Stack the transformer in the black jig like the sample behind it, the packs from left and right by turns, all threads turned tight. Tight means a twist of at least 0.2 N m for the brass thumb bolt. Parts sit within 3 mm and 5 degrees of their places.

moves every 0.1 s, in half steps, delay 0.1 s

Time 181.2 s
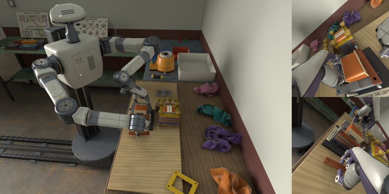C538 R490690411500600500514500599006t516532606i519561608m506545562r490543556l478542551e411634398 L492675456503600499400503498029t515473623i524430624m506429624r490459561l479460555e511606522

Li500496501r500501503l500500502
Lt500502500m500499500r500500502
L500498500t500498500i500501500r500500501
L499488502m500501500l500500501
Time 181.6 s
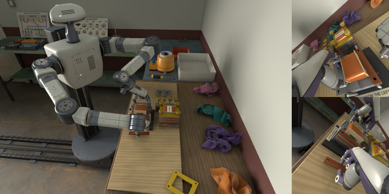C538 R490690411500600500514500599006t516532607i519561608m506545562r490543556l478542551e411634398 L492675456503600499400503499046t515484625i524423626m506423625r490460566l478460557e511606522

L500478509
Rt504519489 L502486525l500501501
L504498544502500501500
L506506553503500503500
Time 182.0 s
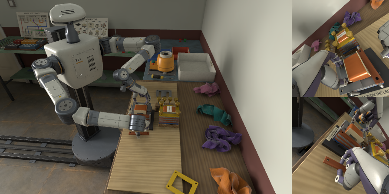C538 R490690411500600500514500599006t516532607i519561608m506545562r490543556l478542551e411634398 L492672459503600499400503499043t515482625i524424625m506424625r490460566l478460558e512605526

L506510553l501500501e511498544
L504516539501500503500l501500501
L502520519
L500518500
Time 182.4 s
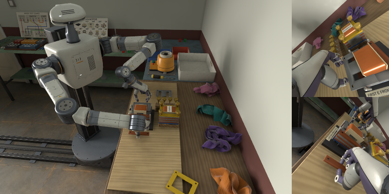C538 R490690411500600500514500599006t517532607i519561608m506545562r490543556l478542551e411634398 L493674468501600500400501499043t515482625i524424625m506424625r490460566l479461559e514605533

L501512489
L499504484
L497500483
hold
